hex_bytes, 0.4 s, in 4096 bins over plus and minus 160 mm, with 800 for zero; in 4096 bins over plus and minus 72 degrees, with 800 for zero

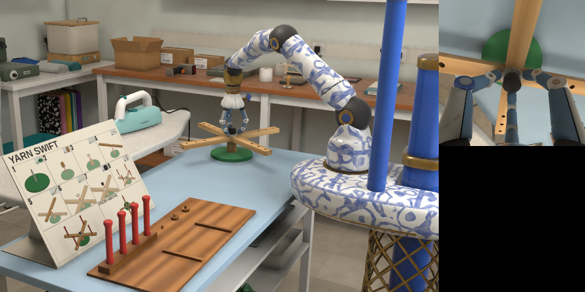R 60 575 2046, 1 100 1, 26 0 -97, 41, tips 0 -28 147, 25 14 147, -25 14 146. Base. Camera 1465, 0 30 95, 100 -2 0

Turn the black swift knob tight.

7FD7FC8038008017F7C7480083E8027C07D78098327E780C800800800
